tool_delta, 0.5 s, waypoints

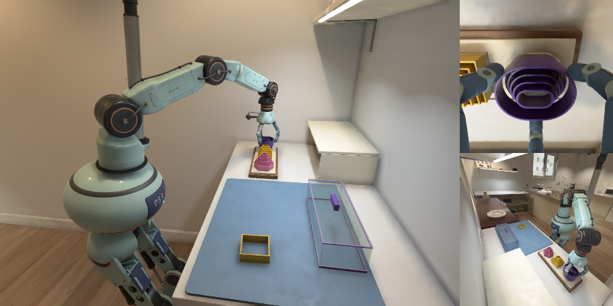R 172 441 1242, -1 100 0, 64 1 76, 79, tips 0 -48 147, 41 23 147, -42 24 147. Base. Camera 525, -1 38 92, 100 2 0

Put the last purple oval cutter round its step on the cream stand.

R500500532500500500485t500503499i496498499m505497500 B500500500
